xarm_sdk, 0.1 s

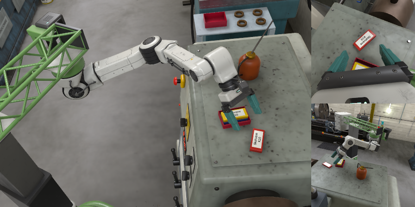R 390 -729 64, -26 -59 -77, -91 40 0, 94. Camera -293 -859 943, 53 39 -75, 48 -87 -11
arm.set_servo_cartesian([390.0, -729.3, 64.2, 179.6, -40.1, -113.6])
arm.set_gripper_position(850)

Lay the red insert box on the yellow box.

arm.set_servo_cartesian([380.7, -745.1, 60.6, 179.8, -40.0, -104.0])
